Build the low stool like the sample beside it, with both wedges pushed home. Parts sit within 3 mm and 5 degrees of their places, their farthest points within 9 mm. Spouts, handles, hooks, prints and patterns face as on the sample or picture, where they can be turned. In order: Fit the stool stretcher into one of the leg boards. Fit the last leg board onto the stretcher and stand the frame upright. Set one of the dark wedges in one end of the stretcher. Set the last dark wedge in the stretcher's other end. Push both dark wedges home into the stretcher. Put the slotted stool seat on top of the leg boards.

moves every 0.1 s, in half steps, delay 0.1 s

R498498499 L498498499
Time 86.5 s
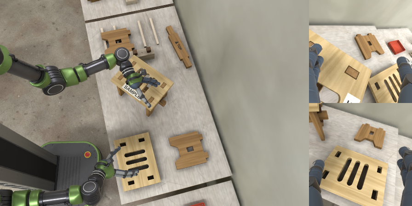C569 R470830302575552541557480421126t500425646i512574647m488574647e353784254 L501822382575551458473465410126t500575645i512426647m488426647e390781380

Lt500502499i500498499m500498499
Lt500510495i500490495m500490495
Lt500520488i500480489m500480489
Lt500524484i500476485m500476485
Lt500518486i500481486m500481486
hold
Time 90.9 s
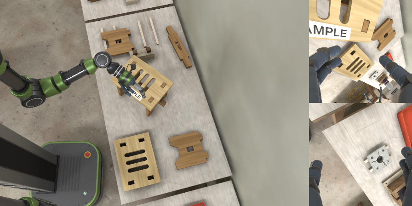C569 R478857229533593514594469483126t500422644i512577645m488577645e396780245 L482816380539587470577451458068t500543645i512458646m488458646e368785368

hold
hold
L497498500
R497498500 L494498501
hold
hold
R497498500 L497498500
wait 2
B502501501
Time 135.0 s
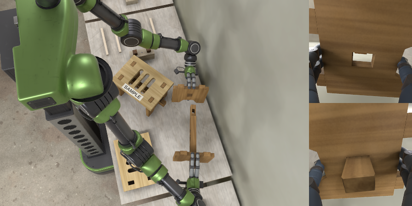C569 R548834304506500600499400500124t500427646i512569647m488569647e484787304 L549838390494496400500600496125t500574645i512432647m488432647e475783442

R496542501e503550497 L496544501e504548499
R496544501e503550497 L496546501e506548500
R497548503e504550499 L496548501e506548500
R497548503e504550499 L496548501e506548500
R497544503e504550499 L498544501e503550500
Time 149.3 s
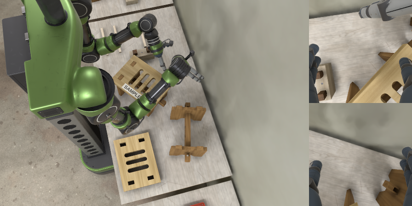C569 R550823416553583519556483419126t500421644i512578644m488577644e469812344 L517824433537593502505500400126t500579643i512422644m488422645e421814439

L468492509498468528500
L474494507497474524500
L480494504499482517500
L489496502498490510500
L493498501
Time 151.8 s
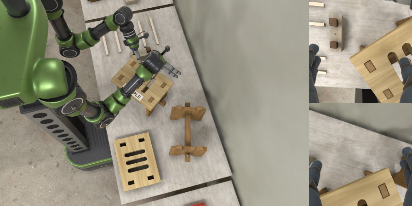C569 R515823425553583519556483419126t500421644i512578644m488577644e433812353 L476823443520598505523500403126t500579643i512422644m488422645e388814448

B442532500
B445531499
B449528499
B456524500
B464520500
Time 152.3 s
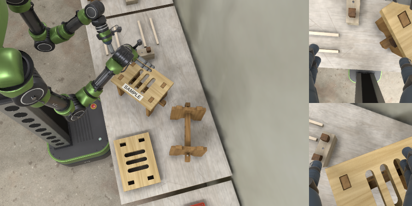C569 R483823433553583519556482419126t500421644i512578644m488577644e402812361 L444823452521598504523500403126t500579643i512422644m488422645e357814456

R505500496 B473515500
L505500496501500502500 B482510500
L505500496
hold
hold
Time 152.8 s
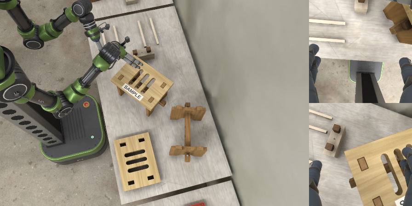C569 R474823435553583519556482419126t500421644i512578644m488577644e393812364 L436823454520598505523500403126t500579643i512422644m488422645e348814459

hold
hold
hold
R502498506500502500500t500504502i500498502m500498502 L494500511497500497500t500497502i500504502m500506502
R519502515501504504500t500512502i500490502m500490502 L500506524495500494500t500489502i500512502m500513502
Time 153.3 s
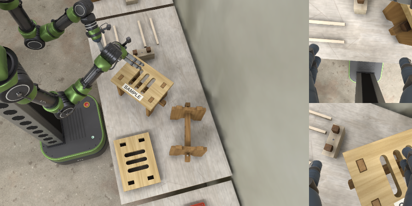C569 R475823435553583519555483419126t500422644i512578644m488577645e394812364 L436823454520598505523500403126t500578644i512423645m488423645e348814459

R542506533502508509500i500489502m500489502 L505514551487500488500t500489502
R558512548503510513500t500512500i500490501m500490501 L510518576480500483500t500489501i500512501m500512501
R568522566505516517500t500511500i500487500m500488500 L516518603475500477500t500488500i500512500m500511500
R568534578504518520500t500511500i500488500m500488500 L523514618471500473500t500489500i500512500m500511500
R558550588504522523500t500512500i500488500m500489500 L534506621469498471500t500489500i500511500m500511500
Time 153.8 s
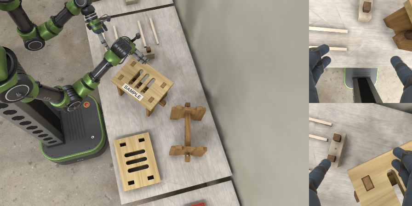C569 R487827446546587516549490414101t500441646i512559647m488559647e406808373 L439827470533594490521483404099t500559646i512443647m488443647e348814457

R541564589504522523500t500511500i500488500m500488500 L547496618471498473500t500489500i500512500m500511500
R514576583504524523500t500511500i500488500m500488500 L564482604473498476500t500489500i500512500m500511500
R491584575503522524500t500511500i500488500m500488500 L579470588479500479500t500489500i500512500m500511500
R462586560501522523500t500511500i500488500m500488500 L595460563484500485500t500489500i500512500m500511500
R439580543498522523500t500512500i500488500m500488500 L608456541491500489500t500489500i500512500m500512500
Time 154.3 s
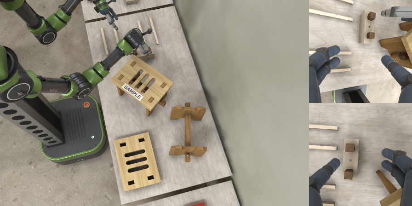C569 R490843463532594511535499406066t500458646i512541647m488542647e414801384 L454823492548583473517461410067t500543646i512460647m488459647e363813469

R425562520499520520500t500512500i500488500m500488500 L617460515497498497500t500489500i500512500m500512500
R425542502497518518500t500512500i500488500m500488500 L621466493505500503500t500488500i500511500m500512500
R441518490498512513500t500504499i500497500m500496500 L622478473512500508500t500496499i500503499m500503499
R458504486497508508500t500514496i500489498m500489498 L622492460517500514500t500485496i500511497m500511497
R478498487t500503500i500498500m500498500 L617512448524498519500t500496499i500503499m500503499
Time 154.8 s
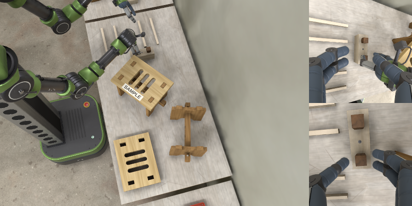C569 R476852465521598505524500403038t500473645i512528646m488528646e408804383 L480817491546585475517464408039t500528645i512473646m488473646e382807479

Rt500511497i500492498m500492498 L612530439528498523500t500488497i500509498m500510498
Rt500496502i500501501m500501501 L604548433530498525500t500503501i500498501m500498501
L594560434531500526500t500503502
Rt500494502 L578566437530500525500i500496502m500496502
L565566443528500523500
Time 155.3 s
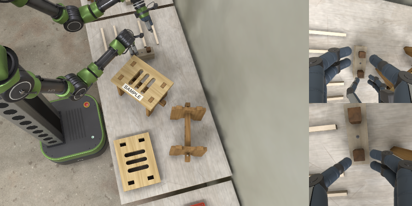C569 R475852465520598505523500403034t500474646i512525647m488525647e407804383 L502828479529596494522487403034t500526645i512475646m488475646e401798475

L545554458523500517500t500501500
L527536471515500511500
L511518485
L502508493504500502500
hold
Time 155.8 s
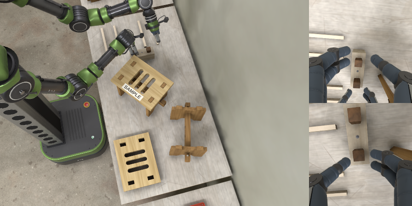C569 R475852464520598505523500403035t500474646i512525647m488525647e407804383 L508836474520598504523500403035t500527645i512474647m488474647e409793471

hold
L499498498
R499498498
hold
hold
L500496497
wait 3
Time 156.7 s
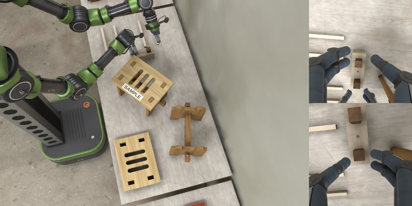C569 R475852465520598505523500403035t500474646i512525647m488525647e407804383 L509836474520598505523500403035t500527645i512474647m488474647e409793471

R499502498
R498508501
R498518501
R498526501502500499500
R498534501
R498538501
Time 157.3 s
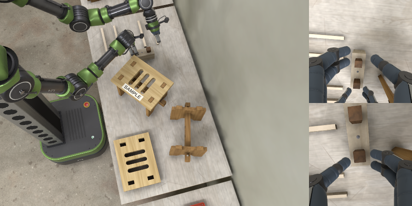C569 R475856465521598505523500403035t500474646i512525647m488525647e407804383 L509836474520598505523500403035t500527645i512474647m488474647e409793471

R500538500
R499532498
R497524497
R497516497
hold
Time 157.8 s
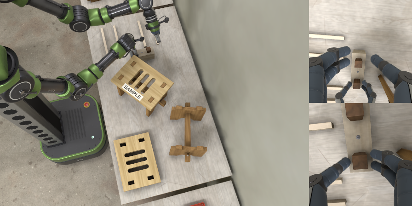C569 R475863465521598505523500403035t500474646i512525647m488525647e407804383 L509836474520598505523500403035t500527645i512474647m488474647e409793471

R499502498
hold
hold
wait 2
Rt500505500i500495500m500495500 L497500500
L496502498498500501500
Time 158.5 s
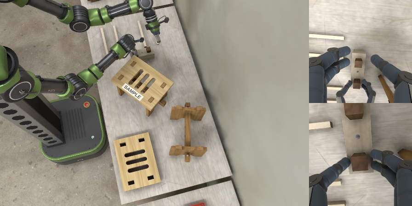C569 R475864465521598505523500403033t500474646i512525647m488525647e407804383 L509836474520598505523500403035t500527645i512474647m488474647e409793471

Rt500505500i500495500m500494500 L493504498494500502500
R497498500t500505500i500495500m500499499 L492506499491498505500
Rt500505500i500495500m500500499 L490506504490498506500
Rt500505500i500495500 L488508505491500508500
Rt500501499i500499499m500497499 L488508508489500509500
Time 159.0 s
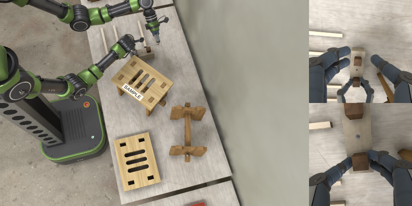C569 R475864465521598505523500403024t500481646i512518647m488525647e407804383 L507837474517599499524496403035t500527645i512474647m488474647e409792472

Rt500508497i500494498m500491498 L487508509489500509500
R499496498t500514494i500488496m500485496 L488506513488500508500
R499490498t500518492i500484494m500481494 L489504518488500508500
R499482498 L490502525488500508500
R499472498 L490500528489498509500
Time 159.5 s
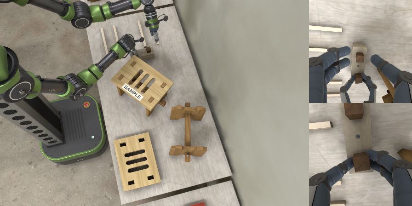C569 R475863465521598505523500403018t500484644i512518647m488519646e407804383 L505839477510599491524489404035t500527645i512474647m488474647e411790476

R497462497i500483493m500489496 L488500532492498507500
R497454497 L488500532494500505500
R499440498 L488502529498500501500
R499430498 L487506522503500497500
R499422498502500499500 L484512506506500495500
